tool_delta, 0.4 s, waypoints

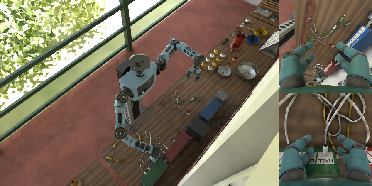R 54 1749 417, 0 100 0, 70 0 72, 61, tips 19 -41 133, 19 36 134, -19 39 133, -19 -39 133. L 427 1503 1088, -11 97 -21, 92 2 -39, 53, tips 18 33 131, 19 -36 131, -19 -37 131, -19 35 131. Base. Camera 2594, -4 85 53, 100 5 0

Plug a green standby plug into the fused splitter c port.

R534498455500499498528t500489498i500517497m500514498r500486498 L509543578482511415473t500488500i500515500m500516500r500485500 B500500500
